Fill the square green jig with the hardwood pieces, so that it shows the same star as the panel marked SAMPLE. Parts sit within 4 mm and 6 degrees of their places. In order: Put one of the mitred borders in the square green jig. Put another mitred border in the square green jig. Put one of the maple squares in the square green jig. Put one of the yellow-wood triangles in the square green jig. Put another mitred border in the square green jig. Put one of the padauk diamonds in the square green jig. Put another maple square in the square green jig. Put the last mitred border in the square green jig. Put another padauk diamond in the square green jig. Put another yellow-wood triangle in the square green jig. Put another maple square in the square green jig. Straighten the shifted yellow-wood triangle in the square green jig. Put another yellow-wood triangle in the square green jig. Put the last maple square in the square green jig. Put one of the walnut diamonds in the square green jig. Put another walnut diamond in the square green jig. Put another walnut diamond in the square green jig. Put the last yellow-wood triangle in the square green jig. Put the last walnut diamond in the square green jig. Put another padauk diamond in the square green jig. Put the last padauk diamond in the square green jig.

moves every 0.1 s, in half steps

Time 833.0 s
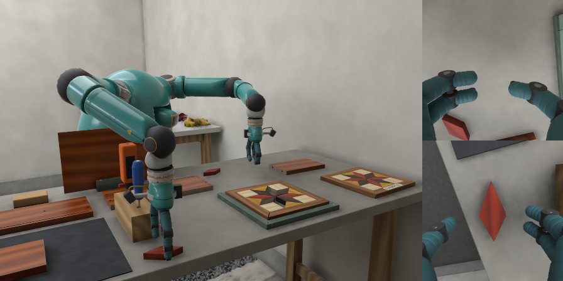C512 R472601434500600500468500595084t500445646i512547646m488546646e414514471 L540594577500600500512500401035t500527630i512475631m488475631e523526649

Rt500508500i500487487m500487486
Rt500508498i500488487m500489488
Rt500509494i500496493m500496493
Rt500510491i500497496m500497497
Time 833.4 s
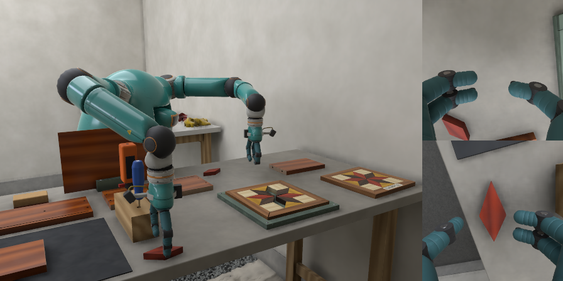C512 R472601434500600500468500595059t500455644i512531632m488531632e414514471 L540594577500600500512500401035t500527630i512475631m488475631e523526649

Rt500511488
Rt500511493i500499499m500499499
Rt500507500i500495498m500494498
Rt500499500i500499500m500499500
